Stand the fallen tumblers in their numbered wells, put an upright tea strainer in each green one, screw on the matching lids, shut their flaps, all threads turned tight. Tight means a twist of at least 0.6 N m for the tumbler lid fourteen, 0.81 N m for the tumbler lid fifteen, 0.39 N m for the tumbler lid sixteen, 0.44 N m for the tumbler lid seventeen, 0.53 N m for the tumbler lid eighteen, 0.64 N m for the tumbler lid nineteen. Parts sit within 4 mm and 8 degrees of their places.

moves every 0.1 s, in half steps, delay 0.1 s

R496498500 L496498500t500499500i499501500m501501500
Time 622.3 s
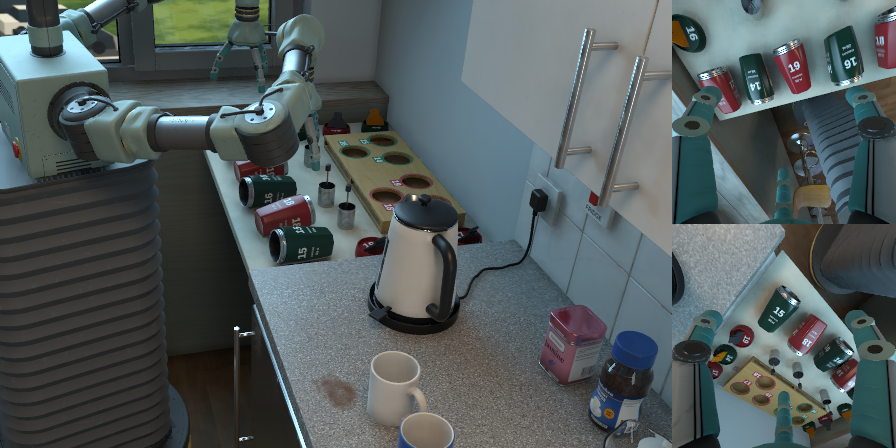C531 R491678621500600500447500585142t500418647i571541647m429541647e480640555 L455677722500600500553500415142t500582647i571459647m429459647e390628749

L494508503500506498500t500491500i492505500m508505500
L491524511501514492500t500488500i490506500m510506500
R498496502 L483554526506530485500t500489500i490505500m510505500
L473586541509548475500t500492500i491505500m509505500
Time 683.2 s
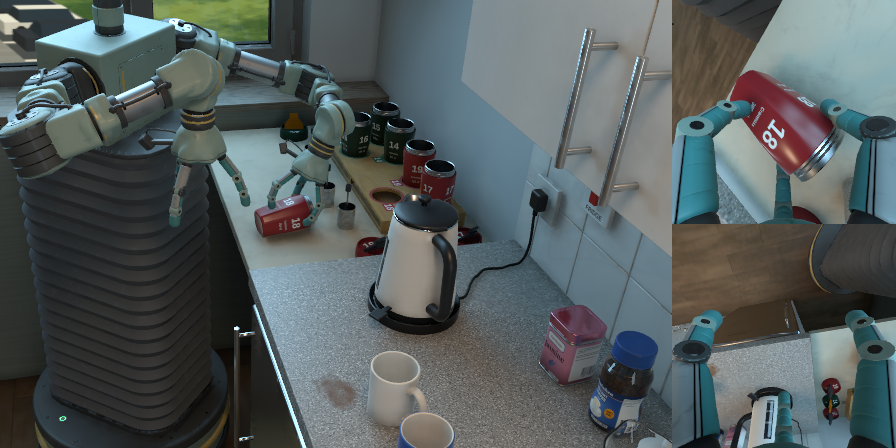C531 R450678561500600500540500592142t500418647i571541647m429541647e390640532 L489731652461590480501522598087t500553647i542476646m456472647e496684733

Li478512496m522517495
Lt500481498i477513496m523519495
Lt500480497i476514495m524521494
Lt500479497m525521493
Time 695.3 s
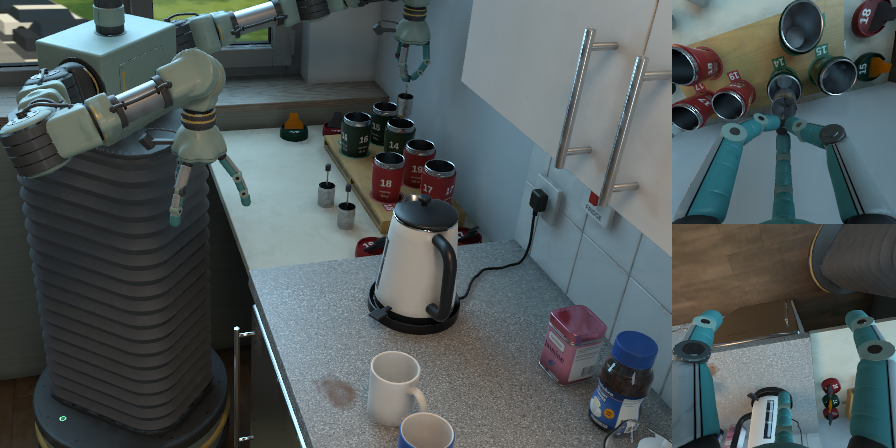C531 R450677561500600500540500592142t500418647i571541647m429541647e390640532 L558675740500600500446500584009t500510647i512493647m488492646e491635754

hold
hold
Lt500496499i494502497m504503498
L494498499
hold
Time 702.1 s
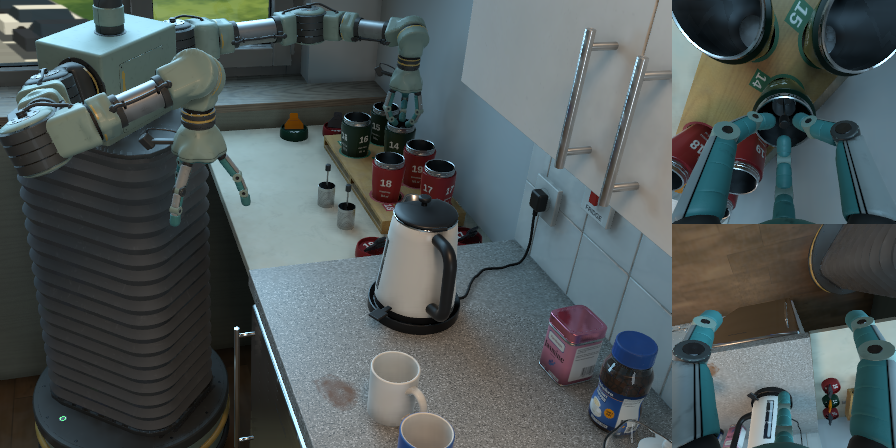C531 R450677561500600500540500592142t500418647i571541647m429541647e390640532 L558708740500600500513500599024t500520647i517490647m483490647e491653762

L504504496t500495500i496503500m504502500
L502506496t500495500i495503500m504503500
L500508498t500497500i498501500m502502500
L498510500t500493497i490505495m509506495
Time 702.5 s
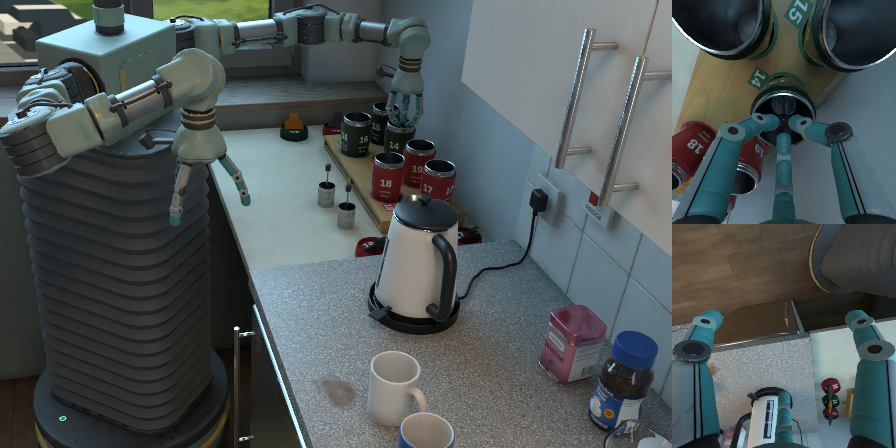C531 R451677561500600500540500592142t500418647i571541647m429541647e390640532 L559709740500600500513500599011t500513647i512493647m488493647e492654760

L491510505t500484491i480511486m520511487
L485508508500506500500t500480488i475514481m524513482
L485504508500538500500t500487492i481510487m519510487
L491504505500576500500t500487492
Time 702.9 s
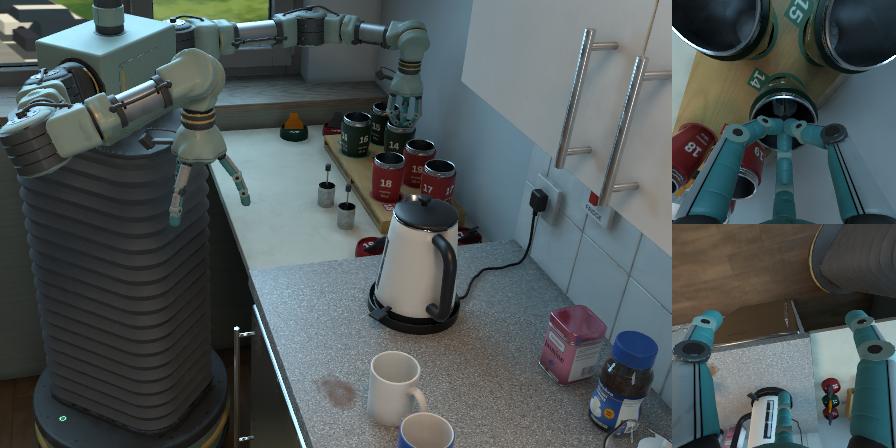C531 R450677561500600500539500592142t500418647i571541647m429541647e390640532 L558710740500600500516500599000t500508644i507496644m492496644e491654762

L496506504500602500500
L498504504500606500500
L498500504500574500500
L498494502500538500500t500488493i483510488m518509488
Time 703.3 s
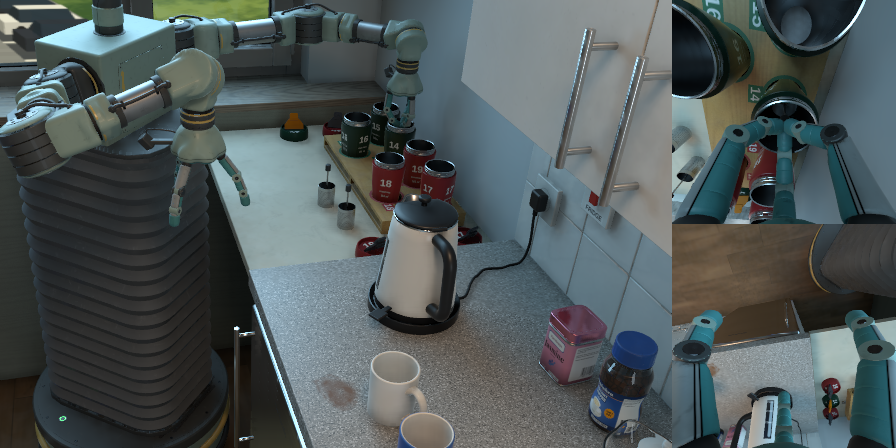C531 R450678561500600500539500592142t500418647i571541647m429541647e390640532 L558710740500600500567500574000t500508644i506496644m492497645e490653763

L498490502t500493496i489507492m512506492
L496484500t500504500i501500499m500499499
L496482500t500511502i510495502m492494502
L496484498t500512502i511493502m490493502
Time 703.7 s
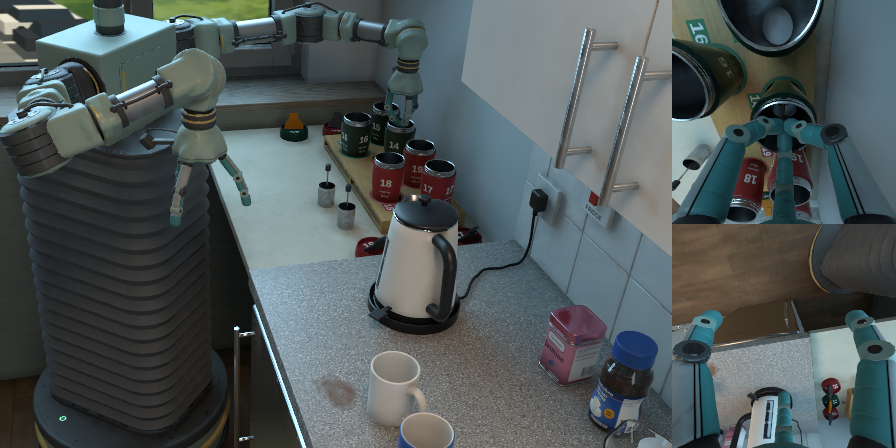C531 R451678561500600500539500592142t500418647i571541647m429541647e390640532 L558709741500600500574500567001t500510644i507496644m492497644e490652763

L498488500
Lt500503501i504497501m496497501
L498496500
hold
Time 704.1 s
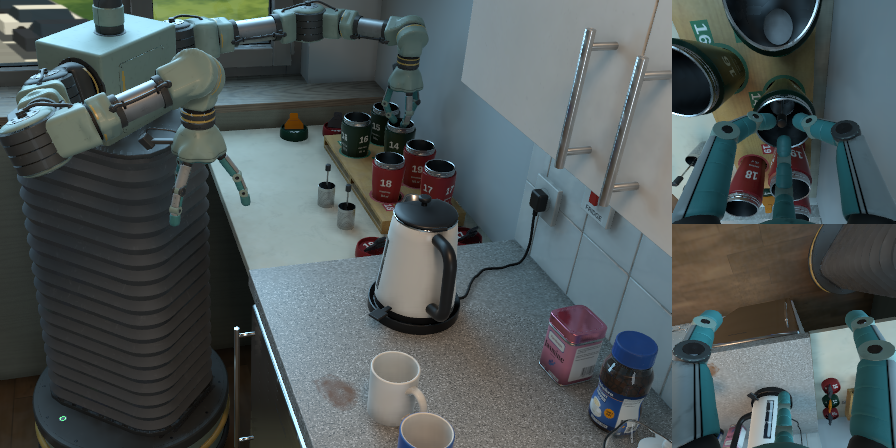C531 R450677561500600500540500592142t500418647i571541647m429541647e390640532 L558708741500600500574500568024t500520647i517490646m483490646e490651762

hold
L496484500
L496470500t500502500i502499500m498499500
L489452491500504500500
L478444477500508500500
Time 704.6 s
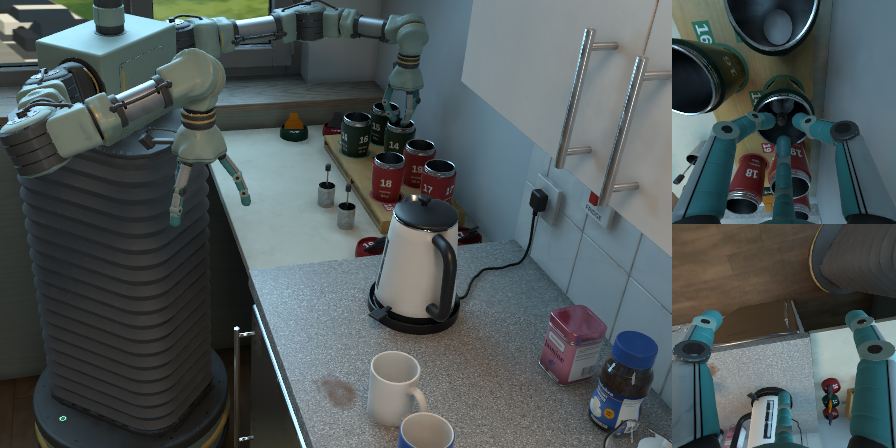C531 R451677561500600500540500592142t500418647i571541647m429541647e390640532 L558705741500600499574500567025t500521647i518489646m482489646e490649762

L453452450502522500500
L430470424502536500500
L411486401500556500500
L402494392500570500500
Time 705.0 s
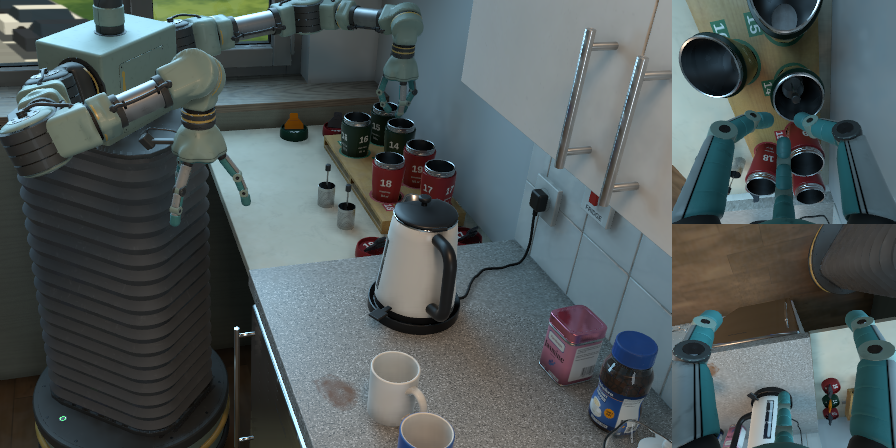C531 R450677561500600500540500592142t500418647i571541647m429541647e390640532 L550698731500600501583499555028t500522647i519489647m481489646e488646766

L398496388500580502500
L398498388500584502500
L400498386500586502500
L400498388498586502500
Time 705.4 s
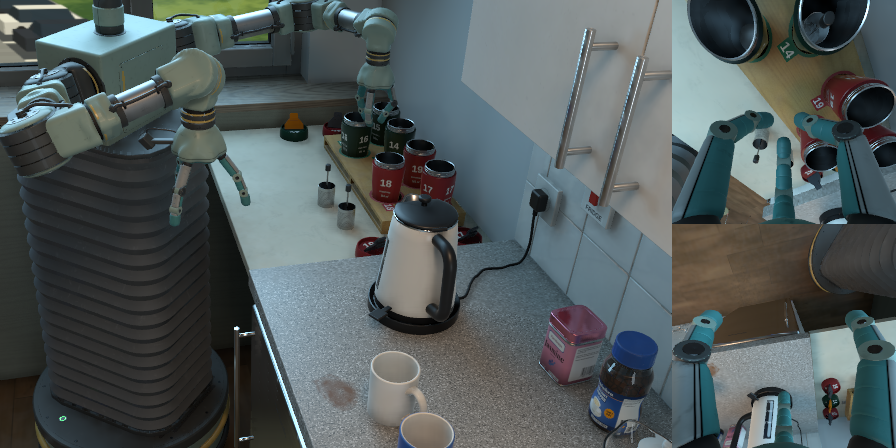C531 R450677561500600500540500592142t500418647i571541647m429541647e390640532 L532697711501600501600499509028t500522647i519489647m481489646e488645765

L400504390498578502500
L405512396498566502500
L421532414500548500500
L443546439500532500500
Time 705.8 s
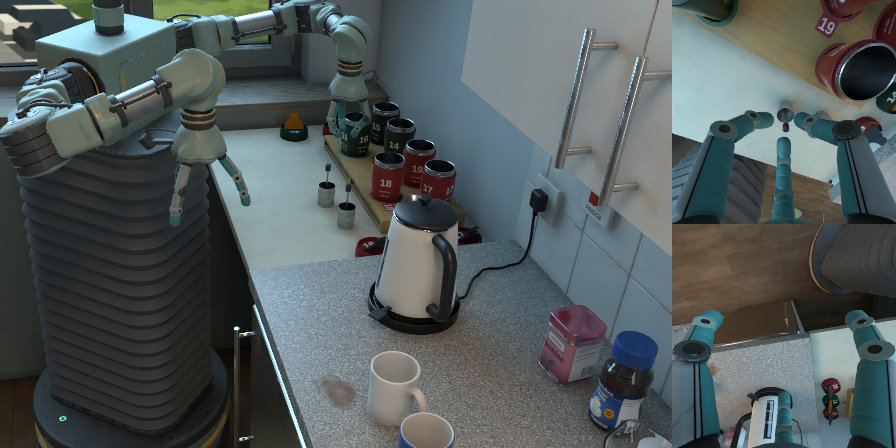C531 R450678561500600500540500592142t500418647i571541647m429541647e390640532 L515699691500600500593500463028t500522647i519489647m481489646e493646757

L467538468
L485518488498506502500
hold
L498498502
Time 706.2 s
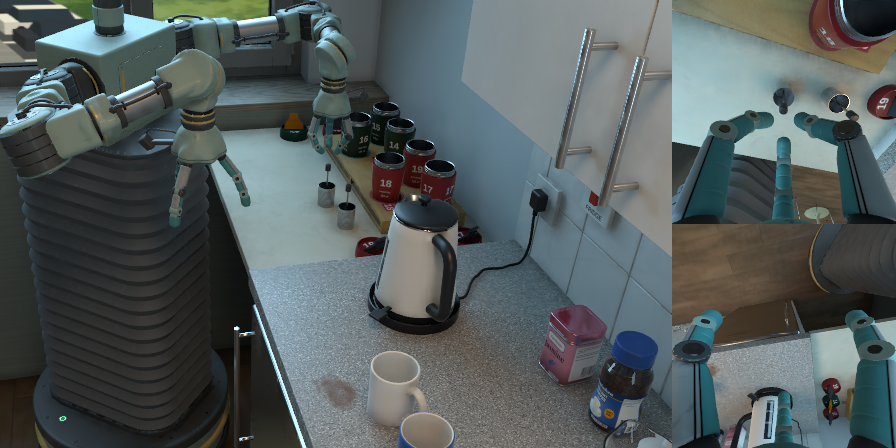C531 R450678561500600500539500592142t500418647i571541647m429541647e390640532 L509705685500600500589500454028t500522647i519489647m481489646e494648754

hold
hold
hold
L500500502
L502500502
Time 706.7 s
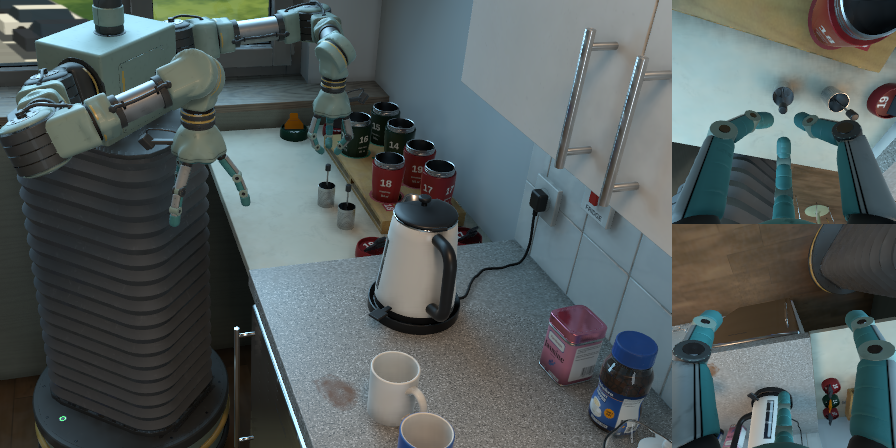C531 R450678561500600500540500592142t500418647i571541647m429541647e390640532 L510705685500600500589500454028t500522647i519489647m481489646e494649754

hold
hold
hold
L498520502
L498540502
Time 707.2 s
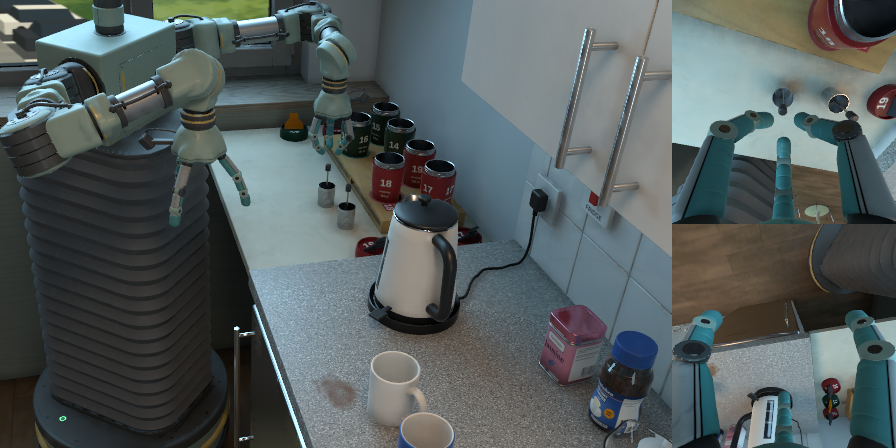C531 R450678561500600500540500592142t500418647i571541647m429541647e390640532 L510706685500600500589500454028t500522647i519489647m481489646e494649754

L498554502
L500548502t500495500i497502500m503502500
L498534502i496503500m504503500
L498522502t500495500
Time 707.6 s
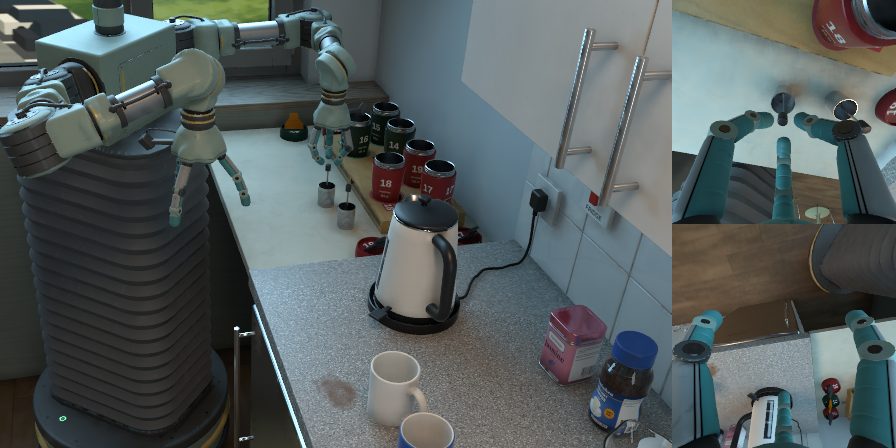C531 R450678561500600500540500592142t500418647i571541647m429541647e390640532 L510715685500600500589500454025t500519647i518490647m482489647e494654754

Lt500495500i496502500m504503500
Lt500495500i496502500m504502500
Lt500495500i496502500m504502500
Lt500495500i495503500m505502500
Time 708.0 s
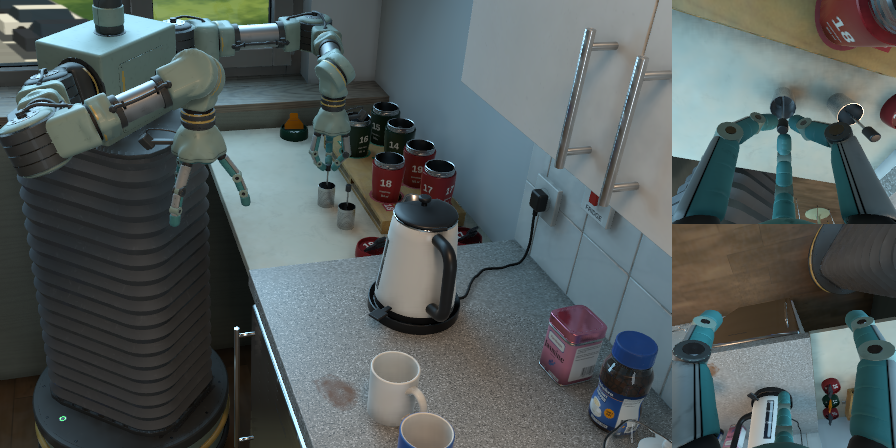C531 R450678561500600500539500592142t500418647i571541647m429541647e390640532 L510717685500600500589500454013t500513647i513492647m487492647e494655754

Li498501500m505503500
L498496502t500497498i496502498m504502498
L498486502i495503497m504503497
L500468502
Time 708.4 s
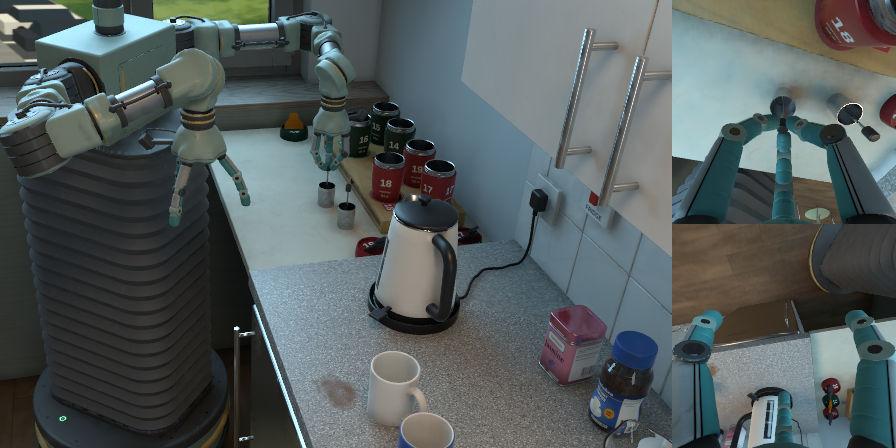C531 R450678561500600500540500592142t500418647i571541647m429541647e390640532 L510717685500600500589500454010t500512647i512493647m488493647e494655754

L503438508500498500500t500497498m504502497
L508412521500492500500i496502498
L517390544500482500500
L527378565500470500500
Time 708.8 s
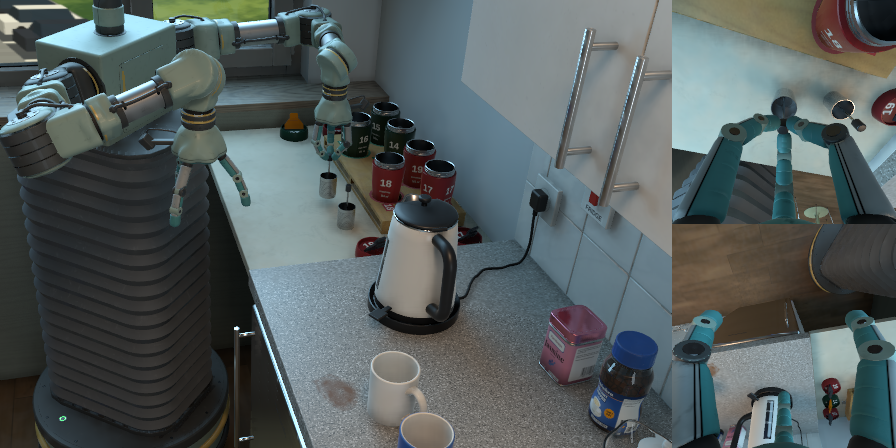C531 R450678561500600500539500592142t500418647i571541647m429541647e390640532 L511705687500600500590500456010t500512646i512493647m488493646e493648757

L533372580500456500500
L538372587500446500500
L542382591502440500500
L545398598502438500500
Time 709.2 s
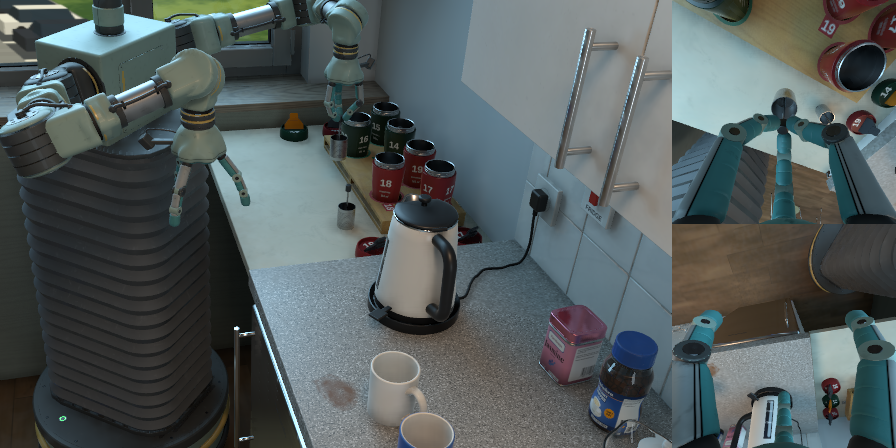C531 R450677561500600500540500592142t500418647i571541647m429541647e390640532 L518683701500600499598500482010t500512646i512493647m488493646e486637765

L548422610502438500500
L553446621500438500500
L559470632500438500500
L564486640502438498500
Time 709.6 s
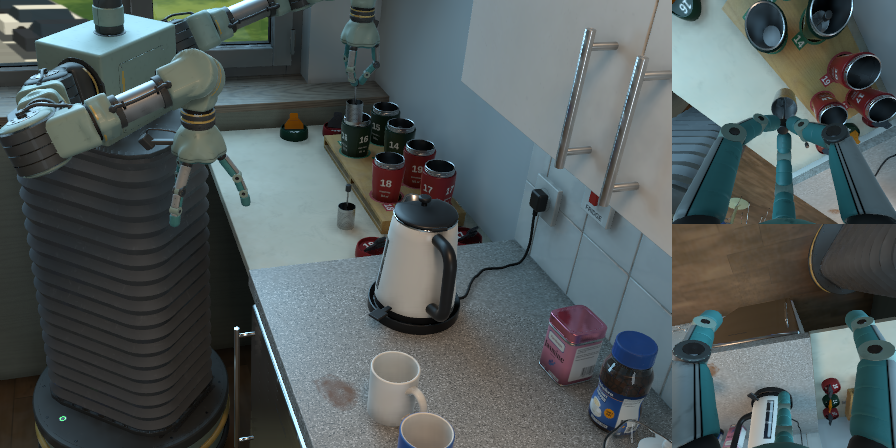C531 R450678561500600500539500592142t500418647i571541647m429541647e390640532 L527670721500600499598501521010t500512646i512493647m488493646e480632772

L566496644502438498500
L566498644502440498500
L564502642502444500500
L563506636502452500500
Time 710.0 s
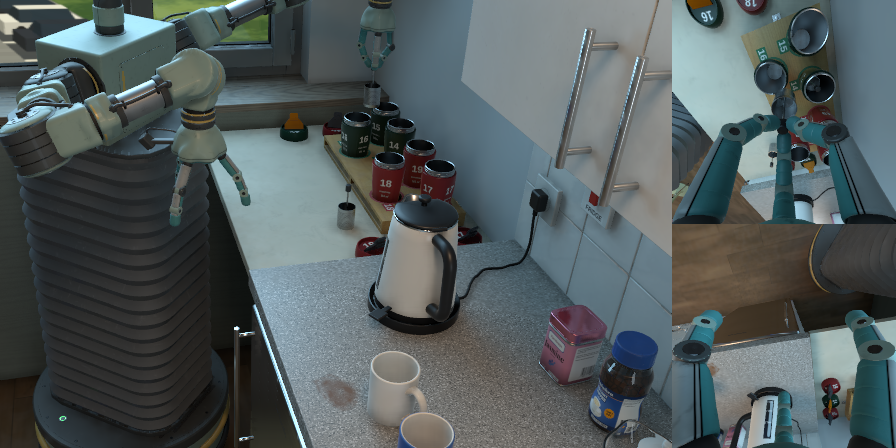C531 R450677561500600500540500592142t500418647i571541647m429541647e390640532 L539669747500600499583501556010t500512646i512493647m488493646e478632775

L553522617502464498500
L542538591502476498500
L522534553502488498500
L509516523
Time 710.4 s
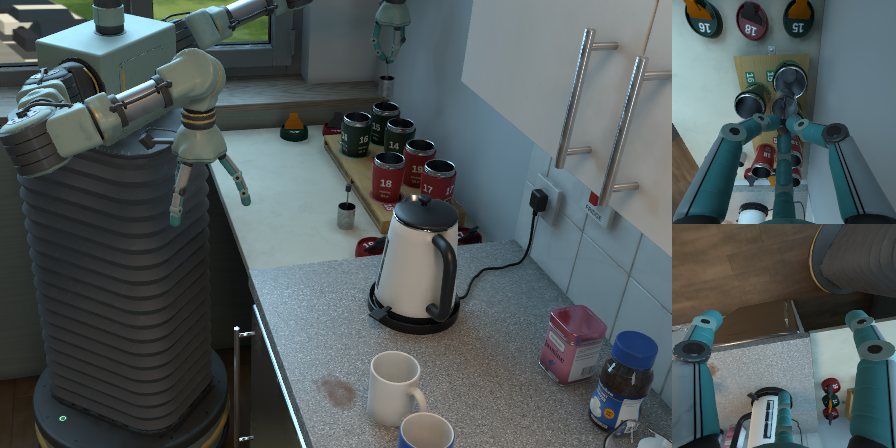C531 R451677561500600500540500592142t500418647i571541647m429541647e390640532 L549674767499600499568501573010t500512646i512493647m488493646e481634772

L500500502
hold
hold
hold
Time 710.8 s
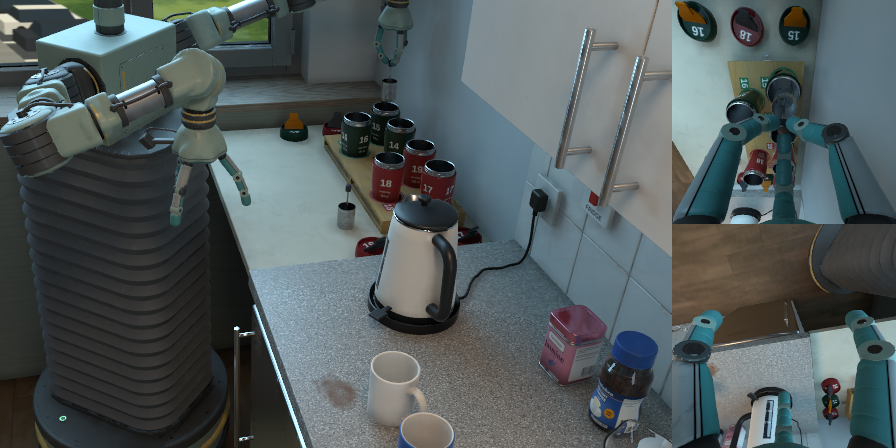C531 R450677561500600500539500592142t500418647i571541647m429541647e390640532 L550676769500600500568500573010t500512646i512493647m488493646e481634772

hold
L496496498
Lt500497499i495503497
hold
L496496498
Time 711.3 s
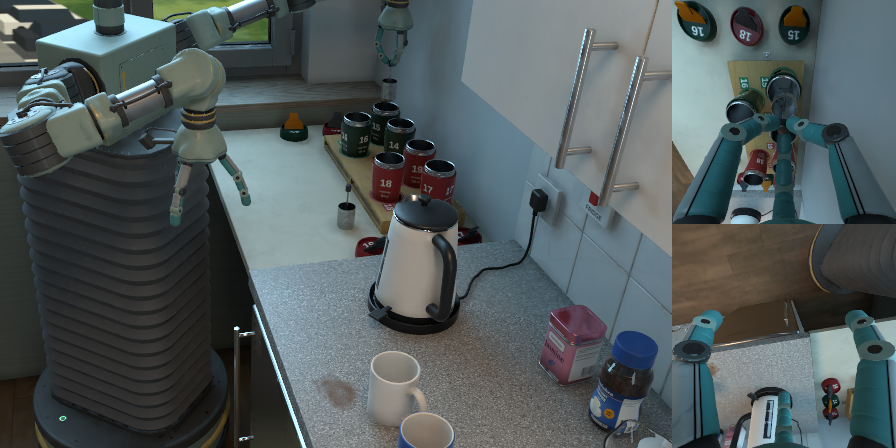C531 R451677561500600500540500592142t500418647i571541647m429541647e390640532 L550676769500600500568500573010t500512647i512493646m488493646e481634772

hold
L496496498
hold
L496502498
L496510500
L496526500502500500500
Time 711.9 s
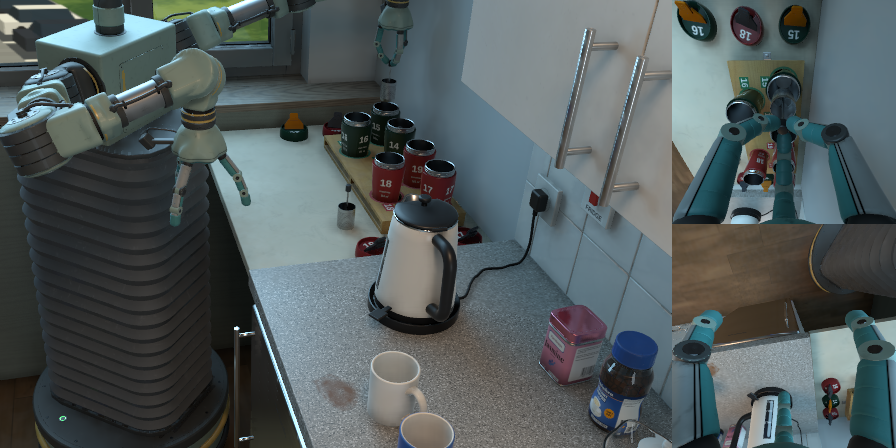C531 R451677561500600500540500592142t500418647i571541647m429541647e390640532 L550676768500600500568500573010t500512647i512493646m488493646e481635772

L496544500504500500500
L496564498
L496578498504500498500
L496586498
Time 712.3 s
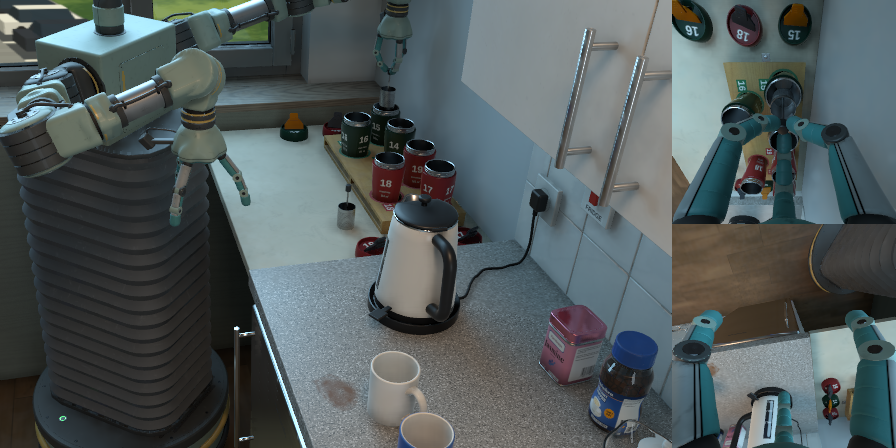C531 R450677561500600500539500592142t500418647i571541647m429541647e390640532 L550685768500600502568499573010t500512647i512493646m488493646e481641775

L496590500
L496584500
L496572500
L496556500
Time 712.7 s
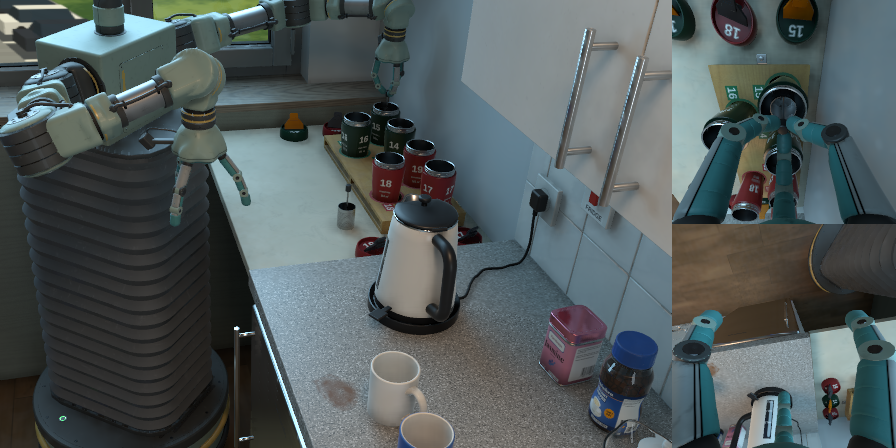C531 R451677561500600500540500592142t500418647i571541647m429541647e390640532 L550701768500600503568498573010t500512647i512493646m488493646e480649777

L496540500
L496526500t500499499i498501499m502501499
L496516498t500499500i499500500m501500500
Lt500502500i501499500m499499500
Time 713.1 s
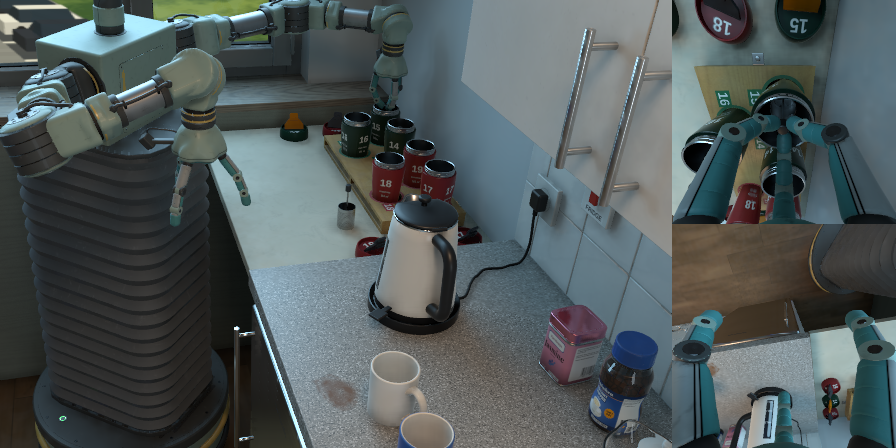C531 R451677561500600500540500592142t500418647i571541647m429541647e390640532 L550709768500600503568498573011t500512647i512493646m488493646e479652778

Lt500503500i502499500m497499500
L498494500t500504500i503498500m496498500
L498492500t500507500i506497500m493496500
L498488500t500506500i504498500m493496500
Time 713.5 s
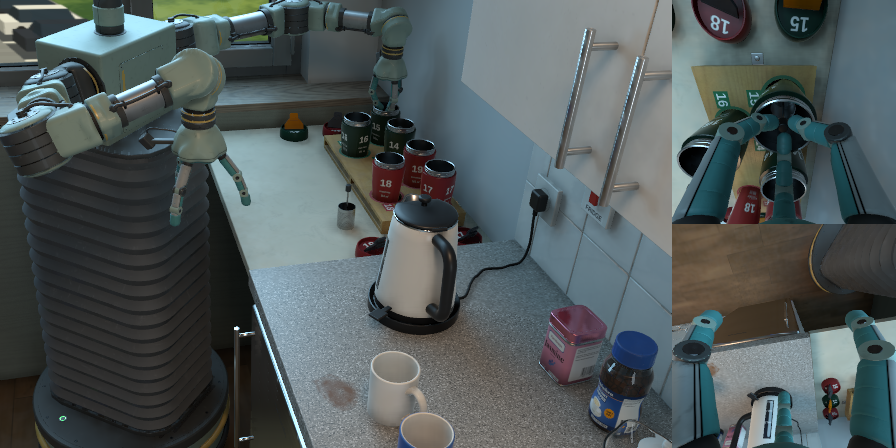C531 R450677561500600500540500592142t500418647i571541647m429541647e390640532 L550710768500600503568498573017t500516647i515492647m485492646e479652778

L496488498m494496500
L496488498i501499500m495497501
L496490498m497497501
L496492500
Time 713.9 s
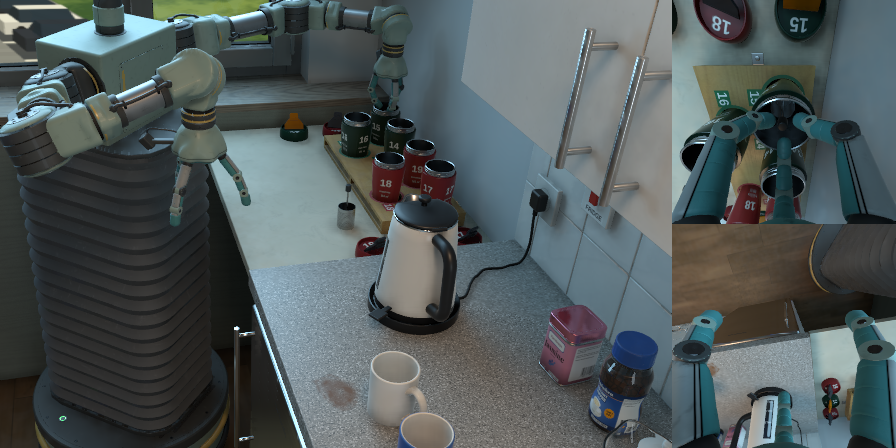C531 R451677561500600500540500592142t500418647i571541647m429541647e390640532 L550708768500600503568498573027t500521647i518490647m479488646e479651778

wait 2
Lm500500501
hold
Lm501501500
L498498498498500500500t500495500i496503500m507504500
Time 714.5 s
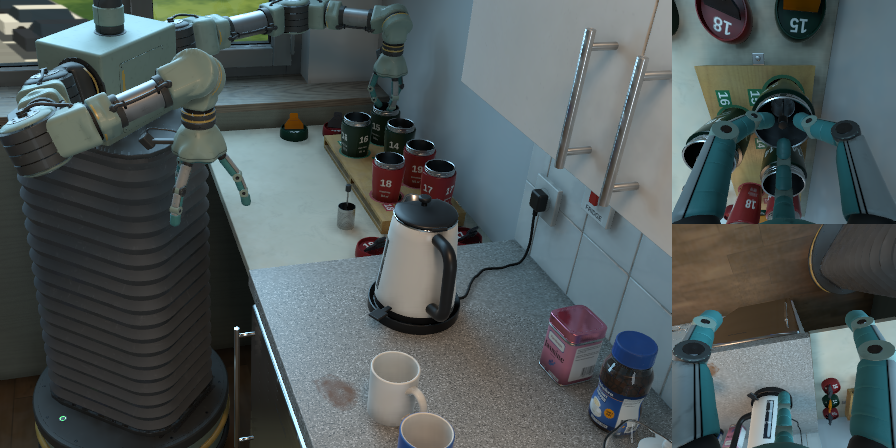C531 R451677561500600500539500592142t500418647i571541647m429541647e390640532 L550708768500600503568498573028t500521647i518489647m479488647e479651778

L499498494496500500500m511507500
L499502492494500499500t500495500i495503500
L499504492t500495500i495503500m506504499
L496508496t500495500i495502500m503502499
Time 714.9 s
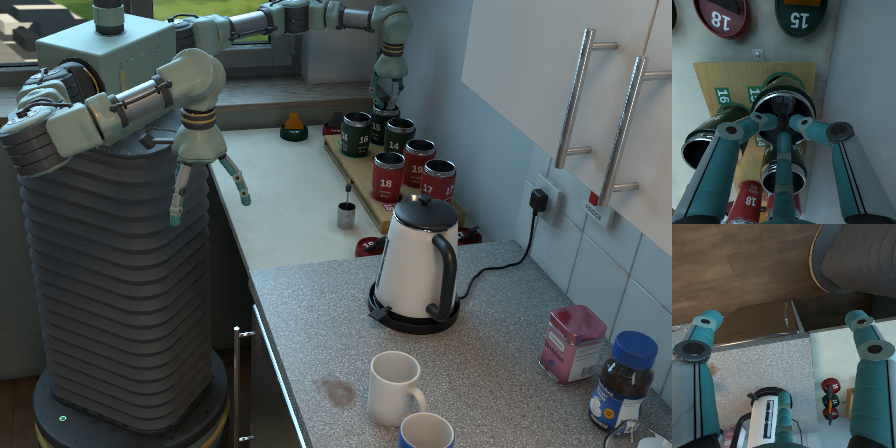C531 R451677561500600500540500592142t500418647i571541647m429541647e390640532 L550709767500600500568500573012t500515647i513493647m489494647e480652778

L496508496t500496498i495503497m506503497
L496508502t500489494i486508491m515508491
L495506509t500499500i499500500m500500501
L494506513500520500500t500502501i501499501m499499501
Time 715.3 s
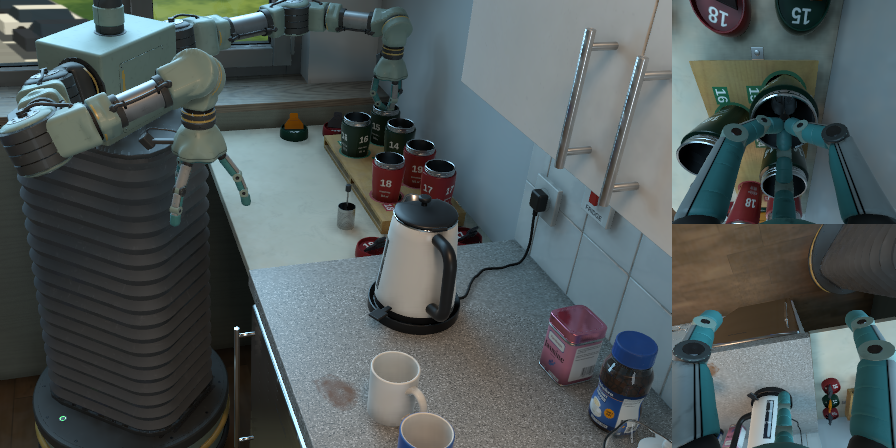C531 R450677561500600500539500592142t500418647i571541647m429541647e390640532 L550710767500600500568500573001t500508644i508496645m494497645e479652778

L495506509500558500500t500497498i493503496m507504496
L495506506502592500500t500496498i494504496m507504496
L498504504502608500500t500498499i496502498m504502498
L498502504502592500500
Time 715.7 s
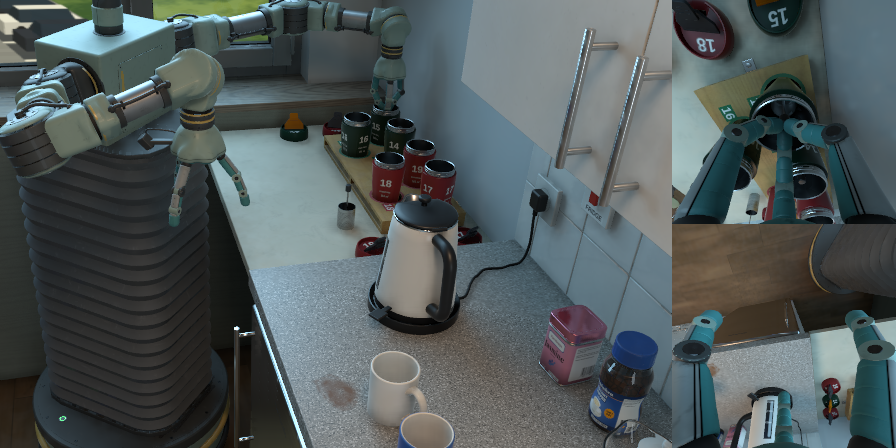C531 R450678561500600500540500592142t500418647i571541647m429541647e390640532 L549710768501600500593499536001t500508644i508495645m494497645e479652779

L498496502500556500500
L498492502t500500501i498502498m503501498
L496488500t500504501i502499500m497498500
L496484500t500509502i508496502m491495502
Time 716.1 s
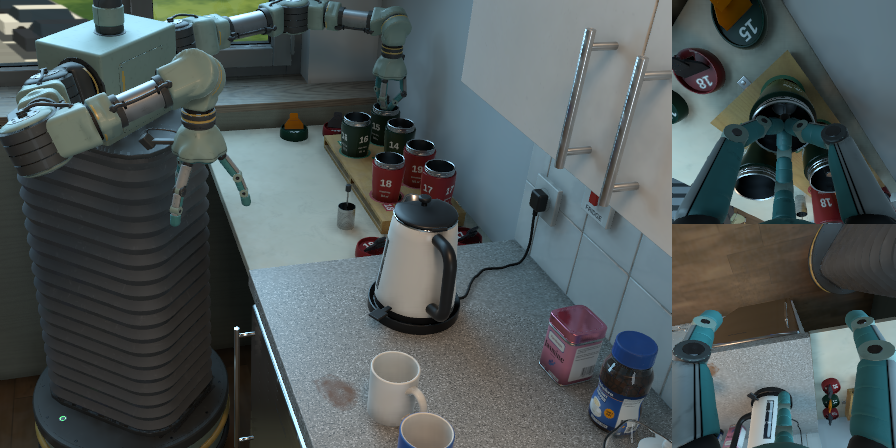C531 R451678561500600500539500592142t500418647i571541647m429541647e390640532 L550710769500600500599500513001t500510645i508495644m493497644e479651779

L496482498t500510501i509495502m489494502
Lm492495502
hold
hold
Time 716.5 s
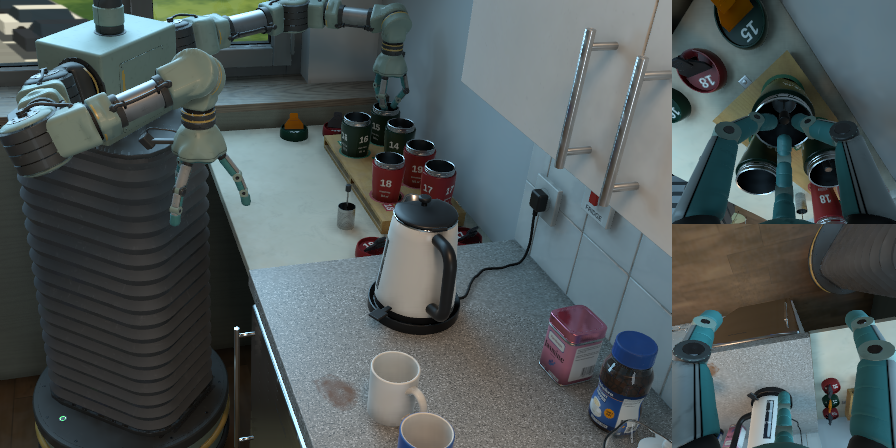C531 R450677561500600500540500592142t500418647i571541647m429541647e390640532 L549708769500600500599500513022t500520646i517491646m483491647e479651779

hold
L496482498
L496468496
L499450488
L505446472
